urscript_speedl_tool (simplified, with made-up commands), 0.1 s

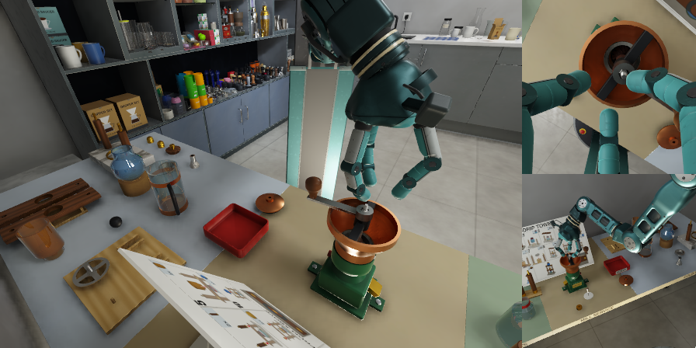R 159 213 275, 5 98 -19, -85 14 51, 36, tips 0 -27 152, 23 13 152, -23 13 152. Base. Camera 447, -2 56 83, 100 3 0

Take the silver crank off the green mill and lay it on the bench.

speedl(in_tool([0.034, 0.019, 0.075, -0.21, -0.38, 0.10]), a=5)
rq_move(193)
set_thumb([0.000, 0.000, 0.000])
set_index([0.000, 0.000, 0.000])
set_middle([0.000, 0.000, 0.000])
set_base([0.000, 0.000, 0.00])
